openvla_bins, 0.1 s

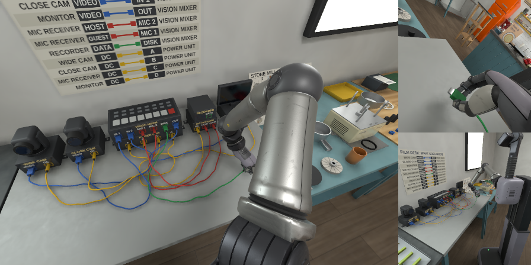R 186 135 692, 12 63 77, 61 57 -56, 13, tips 12 26 104, 20 51 105, 5 52 105, -8 35 48. Base. Head -49 45. Camera 640, 0 -71 -71

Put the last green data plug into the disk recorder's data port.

122 119 133 128 116 115 2 128 128 128 128 128 128 128 128 128 128 128 128 128 128 128 128 128
